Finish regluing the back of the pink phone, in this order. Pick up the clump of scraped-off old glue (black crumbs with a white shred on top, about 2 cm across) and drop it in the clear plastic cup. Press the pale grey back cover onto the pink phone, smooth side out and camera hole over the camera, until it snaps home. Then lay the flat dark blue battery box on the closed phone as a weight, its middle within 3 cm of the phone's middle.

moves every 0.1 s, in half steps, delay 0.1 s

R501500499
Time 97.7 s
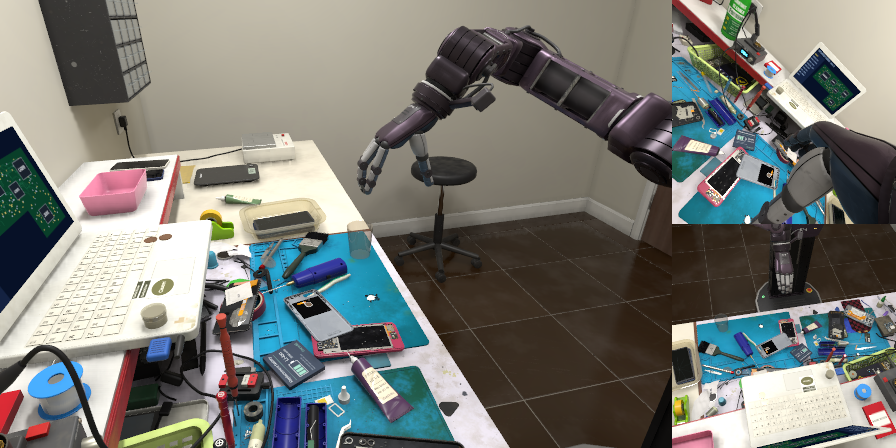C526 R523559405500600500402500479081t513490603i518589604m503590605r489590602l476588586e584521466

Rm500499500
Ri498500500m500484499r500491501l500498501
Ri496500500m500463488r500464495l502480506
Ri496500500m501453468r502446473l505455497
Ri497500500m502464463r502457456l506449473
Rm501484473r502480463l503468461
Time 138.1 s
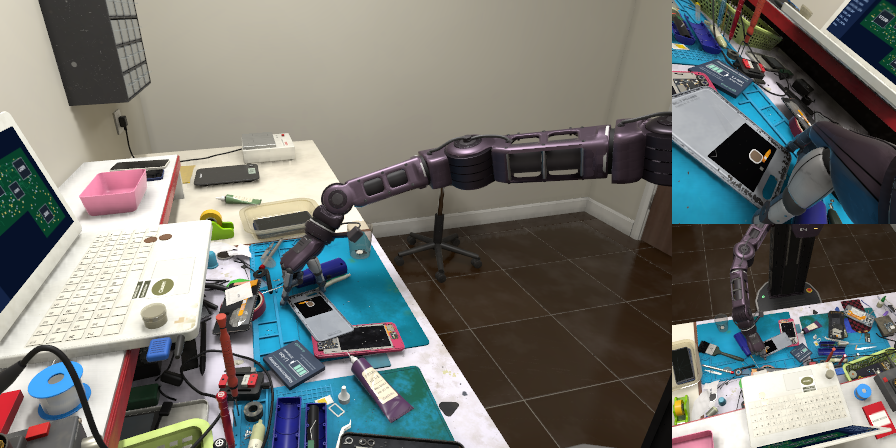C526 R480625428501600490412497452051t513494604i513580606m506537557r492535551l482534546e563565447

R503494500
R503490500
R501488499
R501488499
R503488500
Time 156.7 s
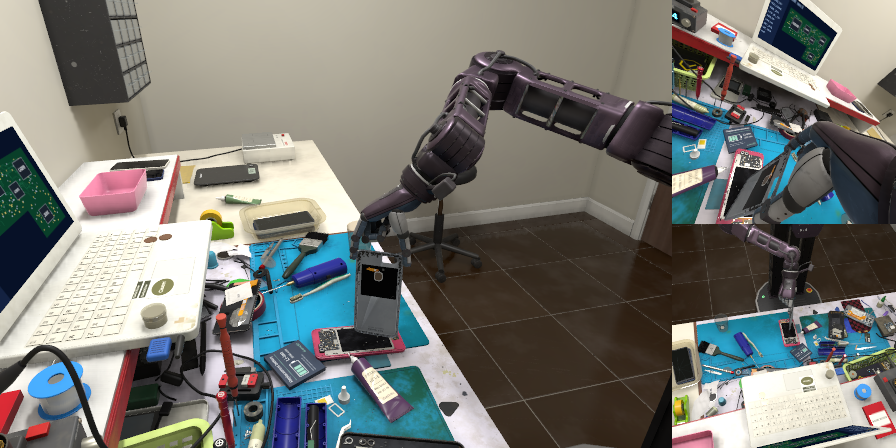C526 R515586397494599486405499530050t513496605i512580606m506537557r491534550l482534545e571530456

R514498499500534497500e493468469
R513498501499534499500e495466469
R513498501500534500500e497466468
R514498502501532499500e497466465
R513498501501532499500e496466462
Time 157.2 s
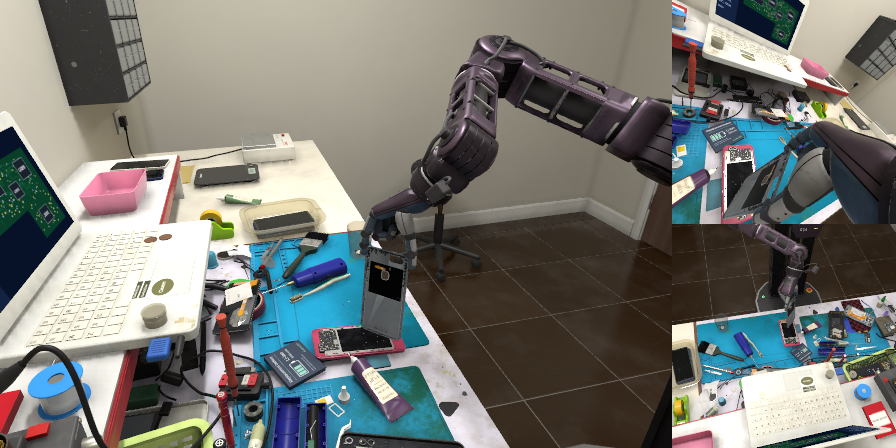C526 R519586397491599487417500556050t513496605i512580606m506537557r491534550l482534545e569522449

R513500501501534499500t499505501e498466460
R513502501501534499500e498470460
R513502501501534499500e499472459
R513500501500532500500e501472460
R513502501500532500500e502472459
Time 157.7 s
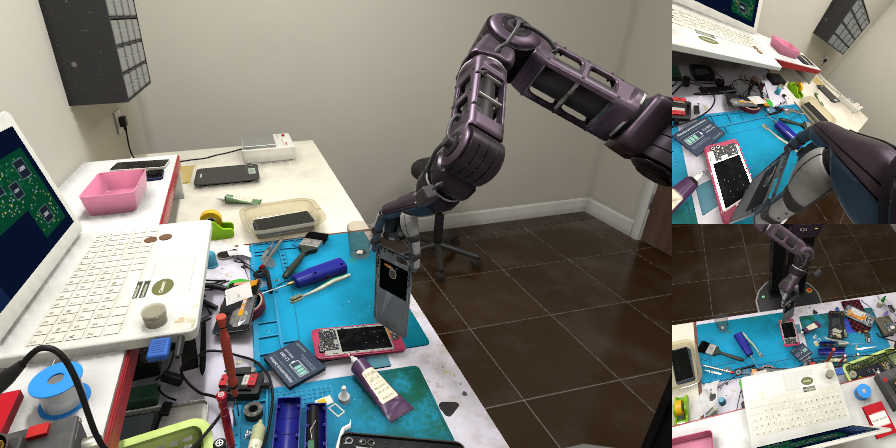C526 R522586398489599490440501580050t512496605i512580606m506537557r491534550l482534545e568513437

R513502501501534499500e502474456
R513502501500534497500e502478456
R513502501501530499500e503478460
R513502501500526500500e505480464
R508500500500516500500e503488476
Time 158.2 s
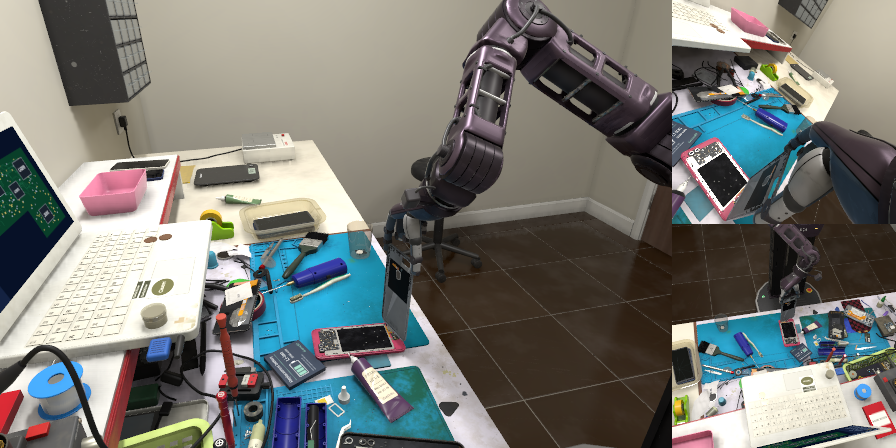C526 R524587399487599493462501593050t512496605i512580606m506537557r491534550l482534545e569508428

hold
hold
hold
hold
R511500499500504500500
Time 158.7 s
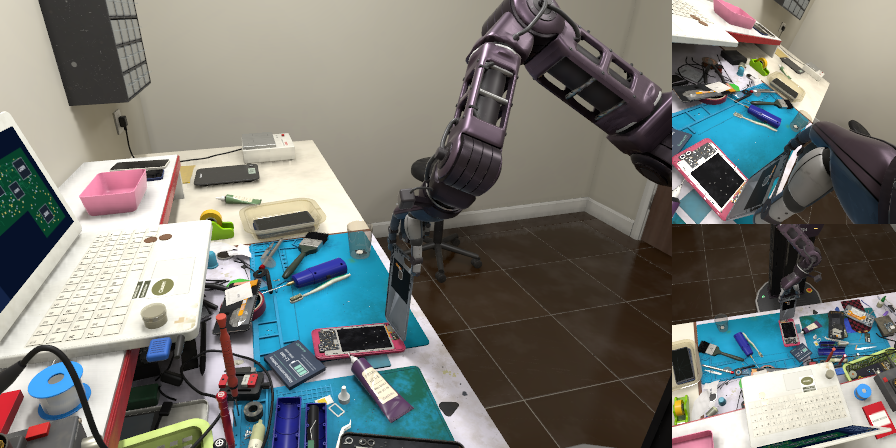C526 R525587399487599494469501595050t512496605i512580606m506537557r491534550l482534545e569506425

R517500502500508500500e507490493
R521500503500508500500e509488492
R523498502500508500500
R524500503500508500500
R521502503500508500500t501504501i500495501
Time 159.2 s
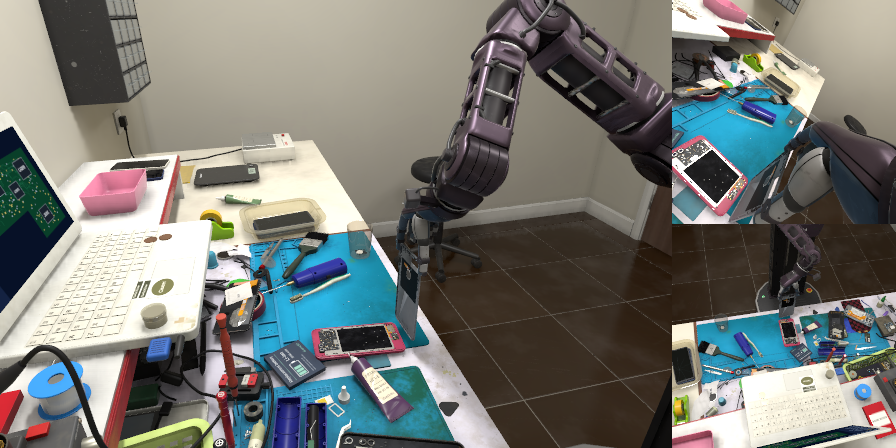C526 R529587399487599495475502597050t512496605i512580606m506537557r491534550l482534545e571504424

R517506502499510499500
R511510499499510499500
R504514498500508500500
R497516497500506500500
R494514498500504500500
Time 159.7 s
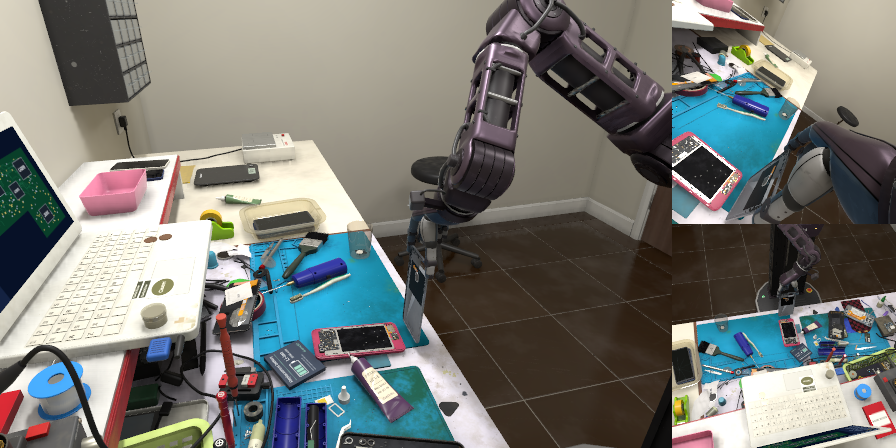C526 R532590400487599495482502598050t513496605i512580606m506537557r491534550l482534545e570506423

R490510496500504500500
R488504495
R488502495
R486498495
R484498497
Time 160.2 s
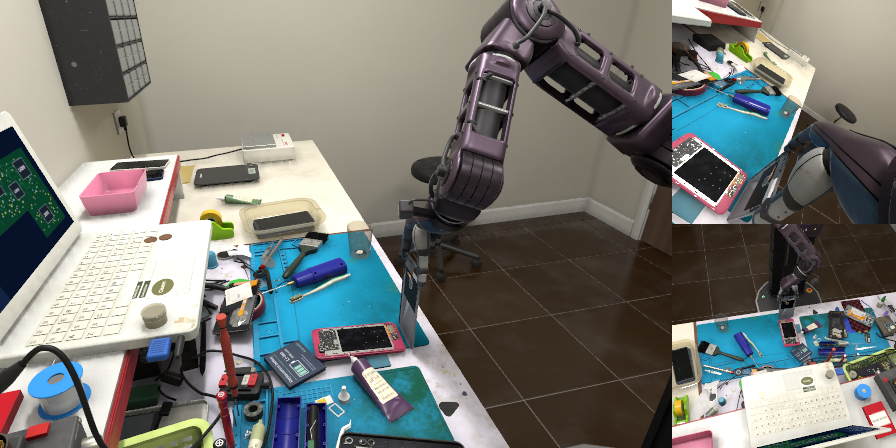C526 R529592399487599495484503599050t513496605i512580606m506537557r491534550l482534545e568508422

R490498496
hold
hold
hold
R490498496
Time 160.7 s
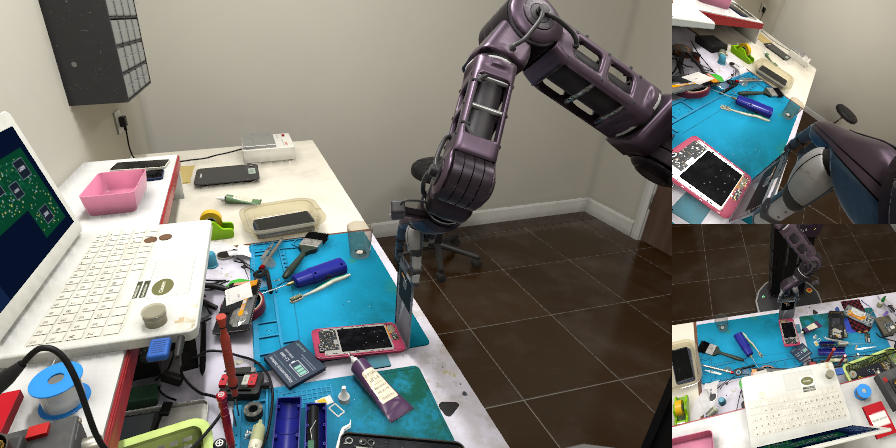C526 R527592399487599495484503599050t513496605i512580606m506537557r491534550l482534545e567508422

R477500496500500503500
R468502493
R464504492500500503500t499505500
R461506492
R457510491500500503500
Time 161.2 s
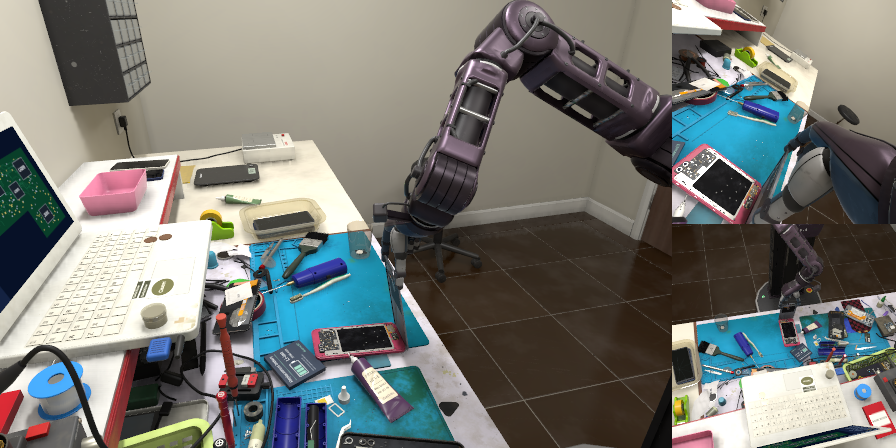C526 R518593398486599495484502599050t512496605i512580606m506537557r491534550l482534545e565512419

R450516490499500504500e483526477
R444524488
R443534486499500504500
R441542488500500506500
R446550489
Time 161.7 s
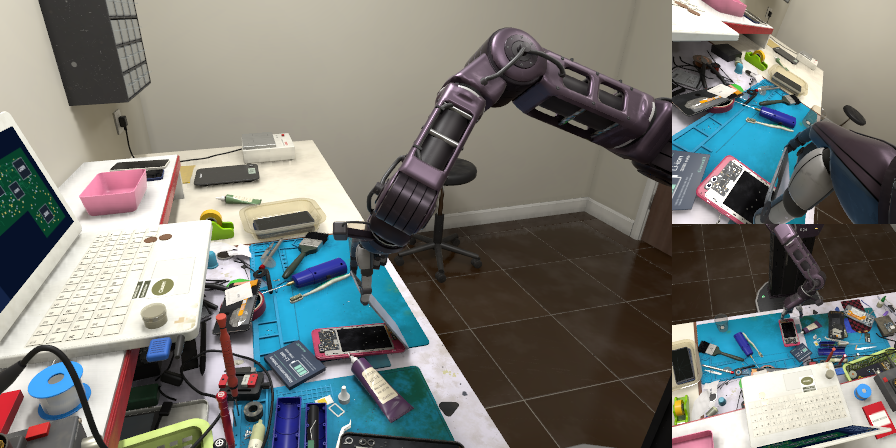C526 R504600395483598495485502599050t512496604i512580606m506537557r491534550l482534545e559523413

R450554487500498506500
R458558490498498506500t501505501e479570481
R465558491e482574490
R474552496e486570495
R483542495500500503500e491558495
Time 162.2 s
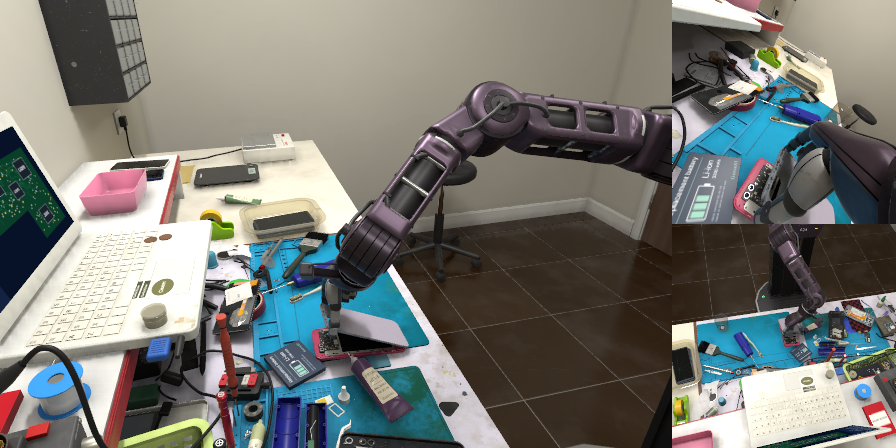C526 R493614393481598494484503599050t512496604i512580606m506537557r491534550l482534545e555540408

R491524498e497532497
Re497514497
hold
hold
hold
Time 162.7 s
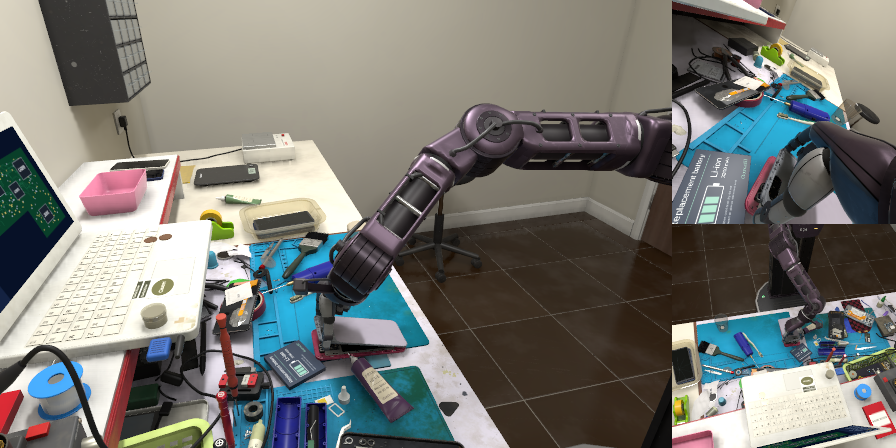C526 R492617393480598494484502599050t512496604i512580606m506537557r491534550l482534545e554544408

R500506497503502500500
R497512497507506501500
R496516496
R498516496
R497514497
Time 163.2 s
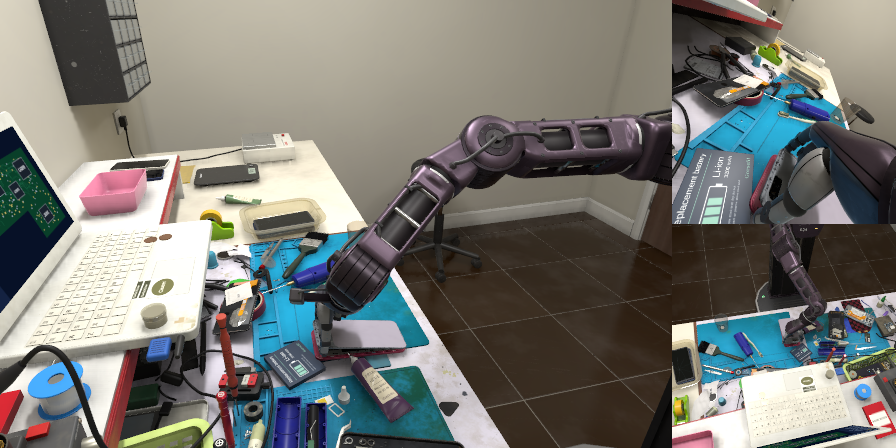C526 R491620393480598498486499599050t512496604i512580606m506537557r491534550l482534545e554548405

R499512499
R500508497
R501502499501500501500
hold
R501498499
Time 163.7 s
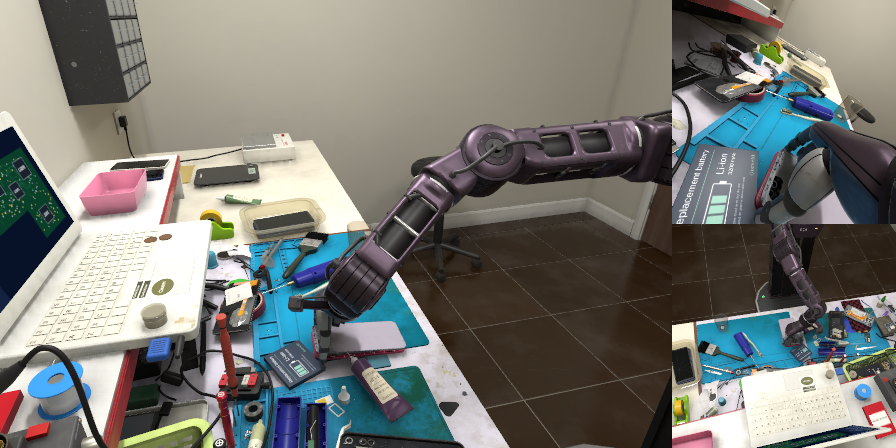C526 R490623393479598498486499599050t512496604i512580606m506537557r491534550l482534545e554551403

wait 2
R501500499500502500500
R501502499
hold
R501500499
R500498497
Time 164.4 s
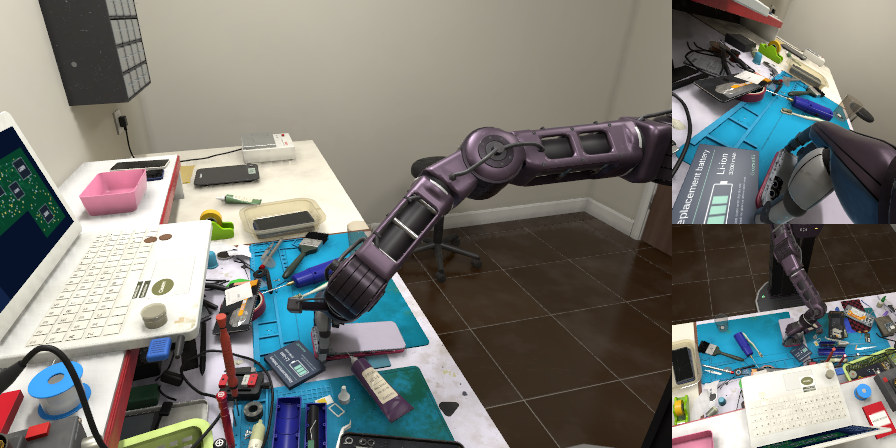C526 R490623393479598498487499599049t512496604i512580606m506537557r491534550l482534545e554552403

hold
hold
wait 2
R503498500500502500500
hold
R503500500500504500500
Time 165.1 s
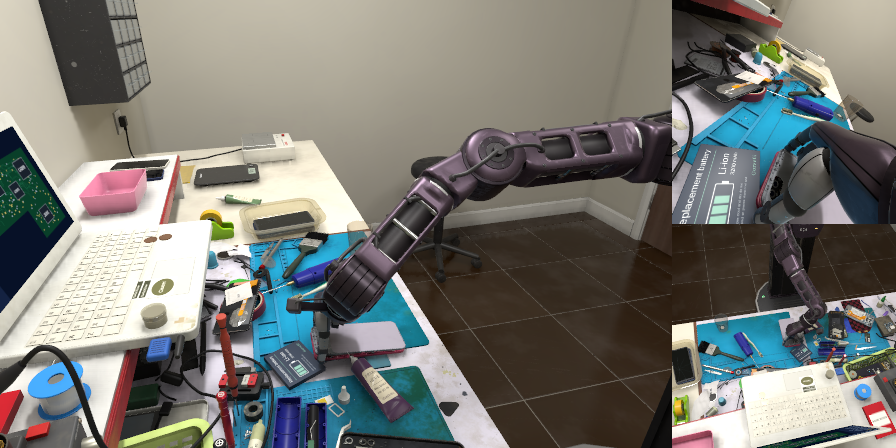C526 R490623393479598499488499599049t512496604i512580606m506537557r491534550l482534545e554552402

hold
hold
R501498499
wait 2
R501500499
hold
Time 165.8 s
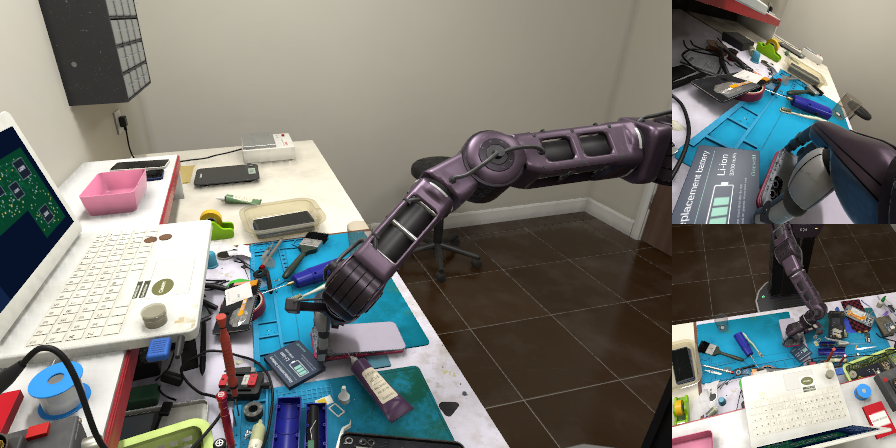C526 R490623393480598499489499599049t512496604i512580606m506537557r491534550l482534545e554553402

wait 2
Rt501503501i500498500
Rt500499500i500499500
Rt500498500i500502500
Rt500496500i500504500
Rt500495499i500506499m500500501r500500501l500500501
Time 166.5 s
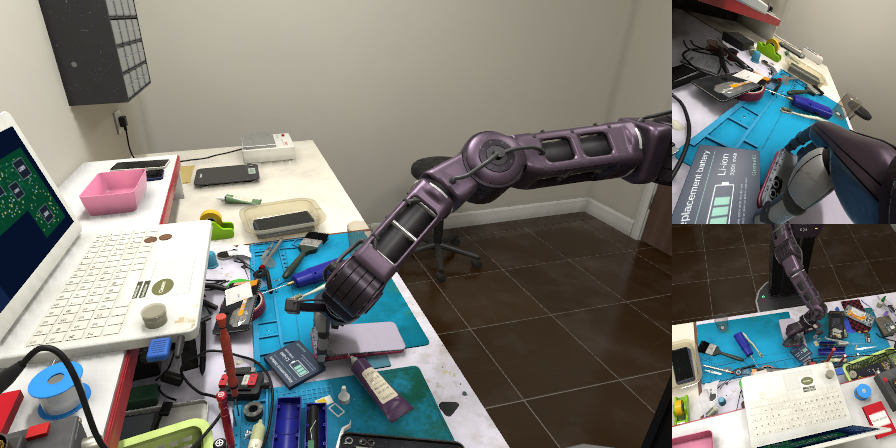C526 R490624393480598499489499599052t512494604i512582606m506537557r491534550l482534545e554553402

Rm500500503r500499502l500499502
Ri500503499m500500504r500499504l500499503
Rm500500504
Rl501499502
Rr500500501l500500501
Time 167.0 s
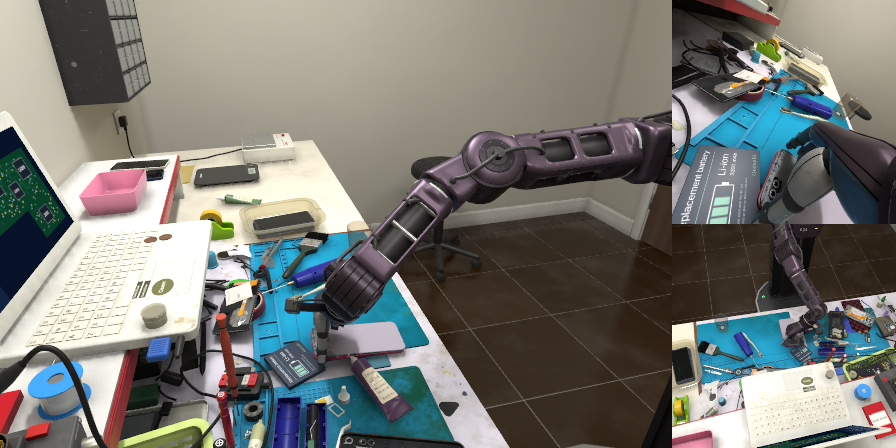C526 R490624393480598499489499599059t512490603i512587605m506537561r491533554l482533548e554553402

Rl500500501
Rl500500501
Rr500501501
R503496500
R504482498
R508468500t500505501i500495501
R527468503500498497500t500511501i500488501
R547476507500496494500t500515501i500488500
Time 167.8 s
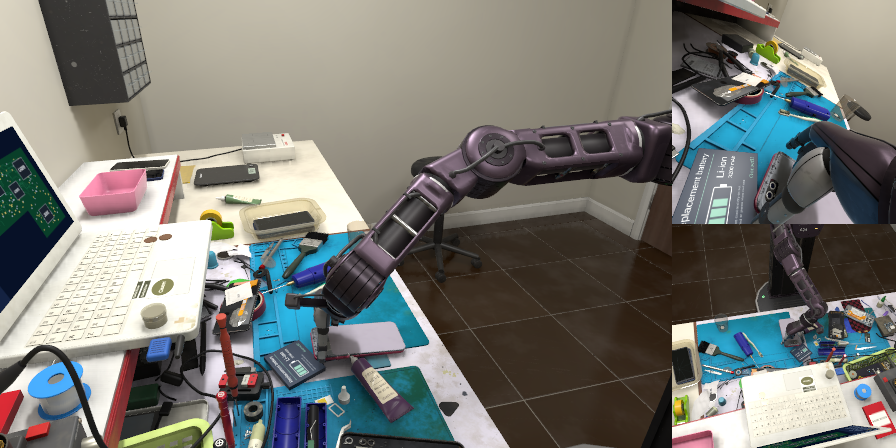C526 R490621393479598499489499599058t512491604i512585605m506537562r491534556l482533550e554550403

R571484510499494489500t500512500e501442544
R586490512501494487500t500511500i500493499
R594496514501494487500i500494500
R593502513499496489500t501510500i501489500r500500499e509456535
R590508513t500503500i500496500r500499500e510458519
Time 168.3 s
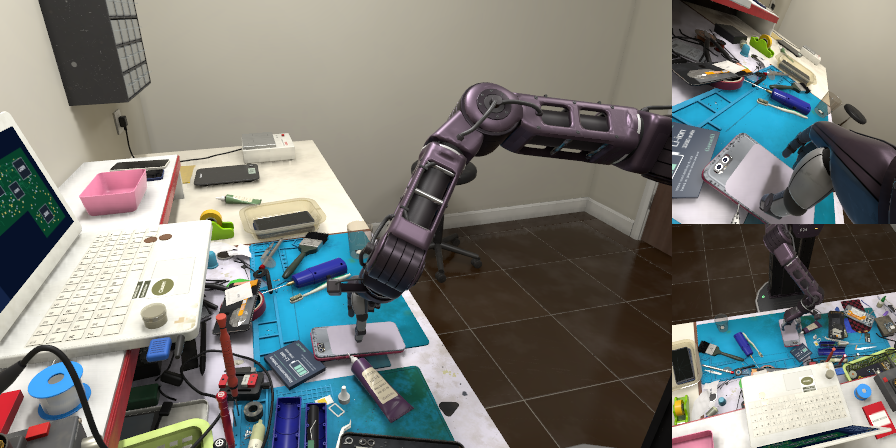C526 R510617396488599498484500599030t512510605i512568605m506537562r491534556l482533550e556534416

R586512512t500503500i500497500e509468514
R573514511t500505499i500493499e506480511
R554512508t501518497i502481496m500500498r500500498l501501498e503492511
R531506504t500504499i500496499m499500500r500501500l501500500
Rt500496501i500507501
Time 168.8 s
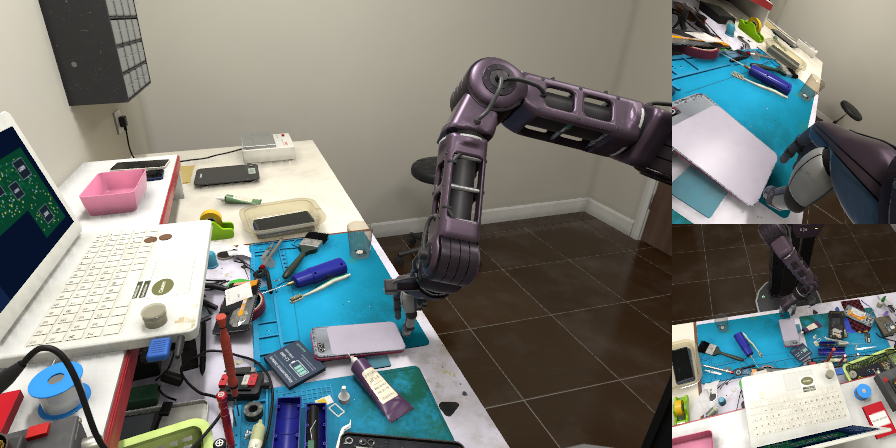C526 R528620398490599497484501599009t513523603i514552603m506537561r491533555l482533549e557530419

Ri499512502r500500501
Rt500494501m500500501
hold
R503506500500498500500
R503516500
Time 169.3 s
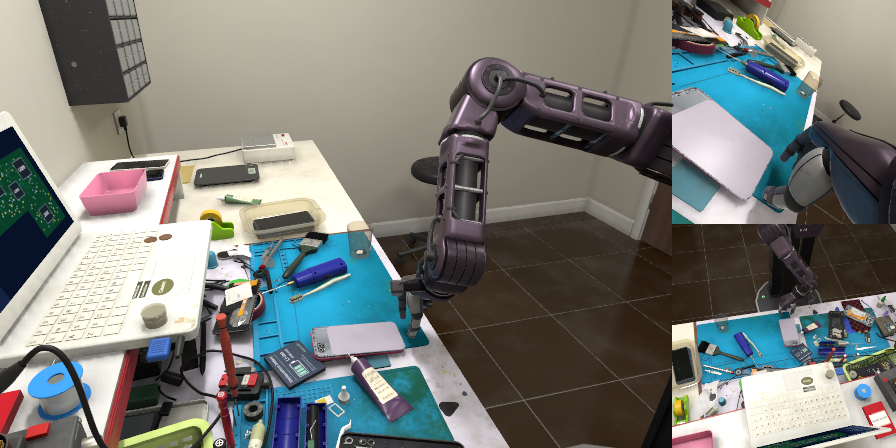C526 R528620398490599497484501599022t513515605i513563605m505537562r492534556l483533550e557530419

R503522500500498500500
R501520499
R501516499
R500510497
R497504497
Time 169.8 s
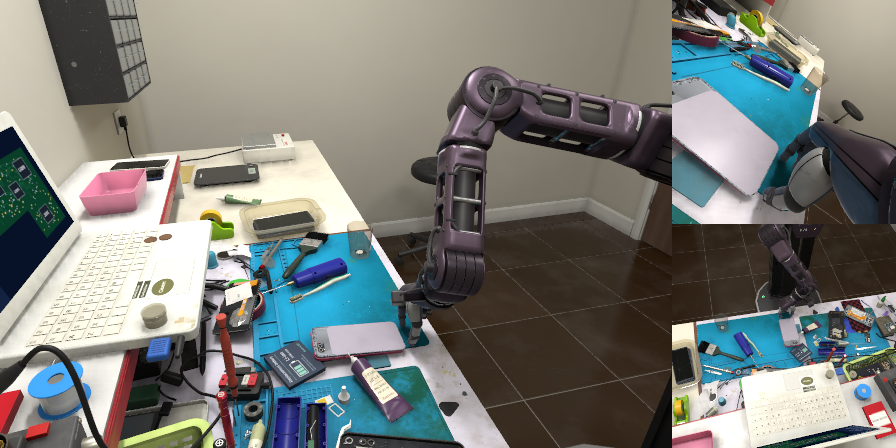C526 R528625398490599497483501598022t513515605i513563605m505537562r492534556l483533550e556533418

R497502497
R497500497
R499498499
R499498499
hold
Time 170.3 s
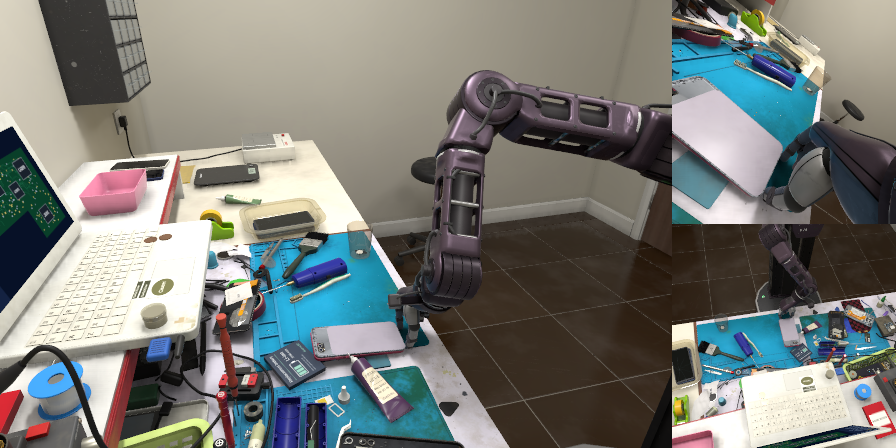C526 R527626398490599497483501598022t513515605i513563605m505537562r492534556l483533550e556534418

hold
hold
R503486500
R501474499500498500500t500494500i500506500
R490464496501492499500
R474464493503486500500
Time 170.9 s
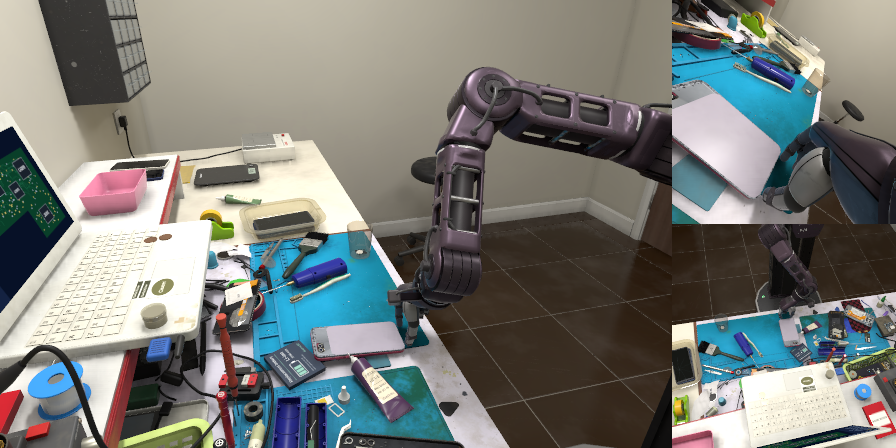C526 R527623398490599497482501598026t513513605i513566605m505537562r492534556l483533550e557531419

R460476491504474498500
R453488490505466494500e500498492
R450496490505462494500e498502490
R448498489505460494500e498506493
R451500489505460494500e497512500
